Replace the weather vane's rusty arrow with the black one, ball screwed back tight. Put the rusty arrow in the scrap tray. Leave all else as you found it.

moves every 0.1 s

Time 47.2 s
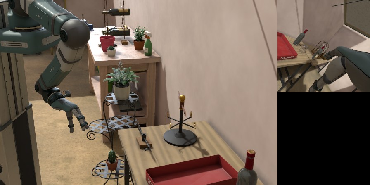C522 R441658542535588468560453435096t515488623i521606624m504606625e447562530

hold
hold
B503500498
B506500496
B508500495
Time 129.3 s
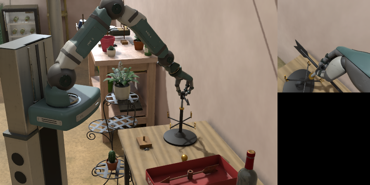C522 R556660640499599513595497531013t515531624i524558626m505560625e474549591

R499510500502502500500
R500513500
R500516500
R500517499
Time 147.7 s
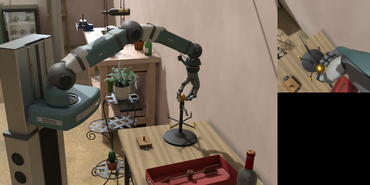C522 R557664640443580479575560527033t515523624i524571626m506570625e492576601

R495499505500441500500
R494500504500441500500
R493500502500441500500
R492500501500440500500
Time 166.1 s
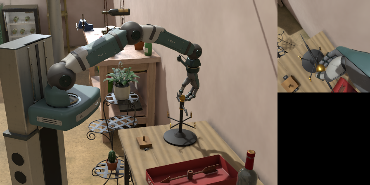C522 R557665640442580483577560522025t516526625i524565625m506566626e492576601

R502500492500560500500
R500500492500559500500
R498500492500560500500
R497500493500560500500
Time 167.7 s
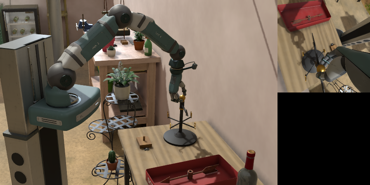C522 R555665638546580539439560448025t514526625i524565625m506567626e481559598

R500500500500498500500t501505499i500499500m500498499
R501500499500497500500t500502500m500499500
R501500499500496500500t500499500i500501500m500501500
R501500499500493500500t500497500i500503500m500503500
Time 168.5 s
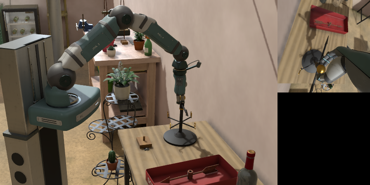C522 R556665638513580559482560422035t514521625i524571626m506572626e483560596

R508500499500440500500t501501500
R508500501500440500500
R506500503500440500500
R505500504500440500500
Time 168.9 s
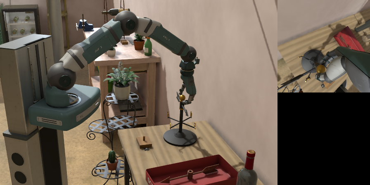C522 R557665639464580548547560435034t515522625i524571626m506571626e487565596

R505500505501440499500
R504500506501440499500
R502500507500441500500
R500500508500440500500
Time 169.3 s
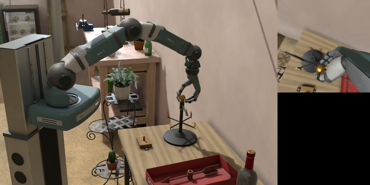C522 R557665639440580505579560493034t515522625i524571626m506571626e491572598

R499500507500440500500
R497499507500440500500
R496499506500440500500
R495500505500441500500
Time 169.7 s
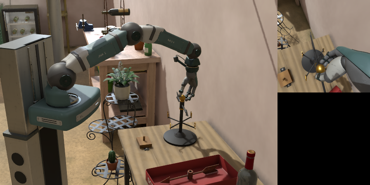C522 R557665640456580458557560555034t515522625i524571626m506571626e492577602

R494500504500440500500
R493500503500440500500
R492499501500440500500
R492499499500440500500
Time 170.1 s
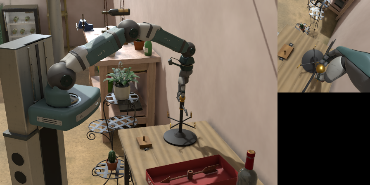C522 R556665641503580440496560580034t515522625i524571626m506571626e489575605

R493500498500440500500
R493500497500440500500
R494500495500440500500
R495499493500440500500
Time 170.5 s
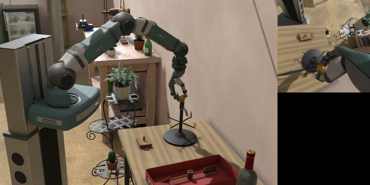C522 R555665640548580463438560550034t515522625i524571626m506571626e484568605

R497499493500440500500
R498499493500441500500
R500500493499443501500
R501500493499449501500
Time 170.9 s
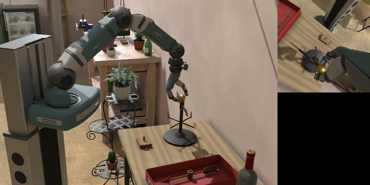C522 R555665639559580509421560487034t515522625i524571626m506571626e481561601

R501500496500468500500
hold
R500500500500498500500
hold
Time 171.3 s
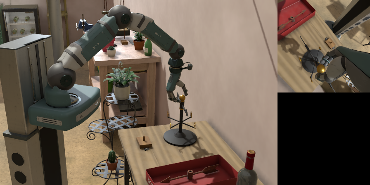C522 R555665639556580521425560472034t515522625i524571626m506571626e481560600

hold
R500500500500501500500t500507500i500494500m500495500
R500500500500503500500
R500500501500504500500t500507500i500494500m500494500
R500500501500504500500t500501499i500494499m500499499
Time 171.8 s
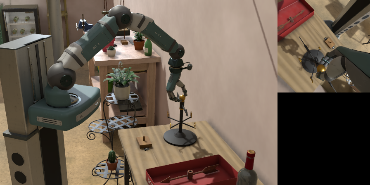C522 R555665639557580519424560475026t515526625i524566626m506568626e481560600

R500500501500503500500t500506498i500498499m500497499
R500500501500506500500t501508498i499498499
R499499502500519500500t501507498
R499500504500534500500m500497499
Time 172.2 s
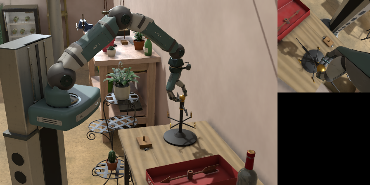C522 R555665639559580511421560485025t515527625i524566626m507568626e481561601

R500500506500544500500t500506499
R501500506500549500500i500497499
R502500506500552499500
R503500506500552499500m500496499
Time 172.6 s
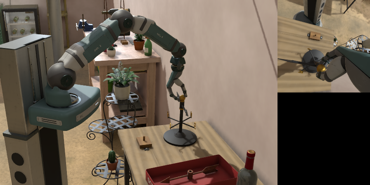C522 R555665640555580477426560530025t515527625i524566625m507568626e483565604

R505500505500552499500t501506499
R506500504500552500500t502506499
R506500503500552500500t503506499m499497499
R507500502500552500500
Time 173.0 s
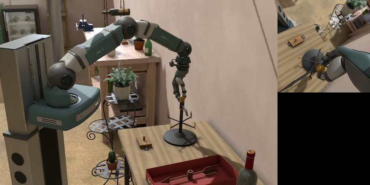C522 R556665641520580443473560575024t512528625i525566625m507567625e487573606

R506500501500549499500
R504500500500543499500
R502500499500526499500
R500501499500510500500t507506499i499496499
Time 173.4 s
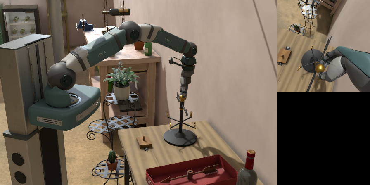C522 R557665641486580441518560578023t510528624i525566625m506566625e490577605

hold
hold
R498500500500501500500t509508499i498494499m500497500
R498500500500503500500t510517496i498490498m500493498
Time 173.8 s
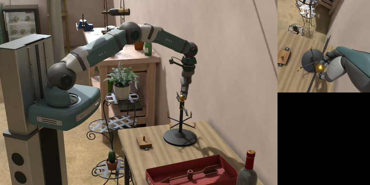C522 R557665641484580442520560577023t510528624i524566625m506565625e490577605

R499500500500504500500t511527491i497485496m500489496
R499501500500505500500t512530489i497483495m500488495
R499501500500509500500i497483494
R500501500500514500500t513529489
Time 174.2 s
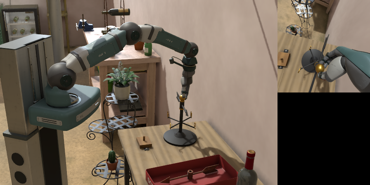C522 R557665641479580443527560575020t509530624i524565626m507563625e491578605

R500502499500517500500t514529489m499489495
R500502499500517499500t516529489
R500502500500511499500
Rt519528489
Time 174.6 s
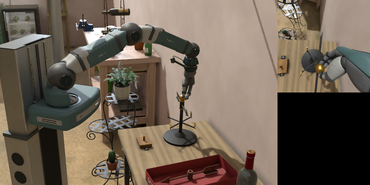C522 R557665640469580448541560568018t507531623i524565626m506563624e492578604

R499503500500501500500
hold
Rt514522493i498488496m500492497
R498502501t506507499i499496499m500497499
R498501501t500499500i500501500m500501500
Rt500497500i500503500m500503500
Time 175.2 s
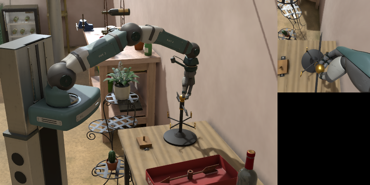C522 R557665641468580449542560568020t506529623i524565626m506563624e492578604

R499499500t501496500i500505500m500505500
R500496501t506487501i499512500m500514501
R500490502t509486501i499509500
R500481503t507492501m500506501
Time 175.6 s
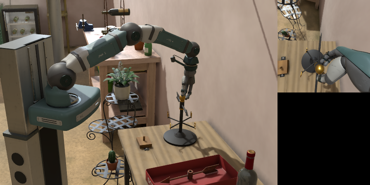C522 R557663641468580449542560568043t511518624i524576626m506576625e491578604

R497471501t503499500
R484467493t501502500
R470467483
R462468476
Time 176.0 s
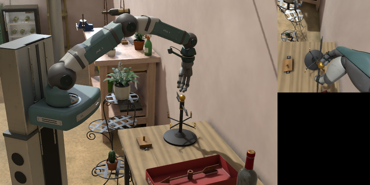C522 R551651639468580449542560568044t514517624i524577626m506576625e485565601

R462471475
R469478480
R478484486
R488492492
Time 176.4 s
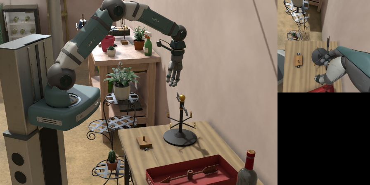C522 R538641630469580449542560568044t515517624i524577626m506576625e474550594

R496497497
hold
hold
hold
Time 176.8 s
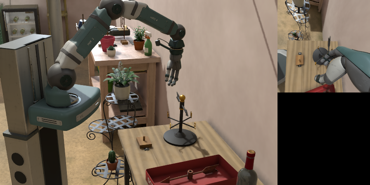C522 R537641630468580449542560568044t515517624i524577626m506576625e473549593

hold
hold
hold
hold
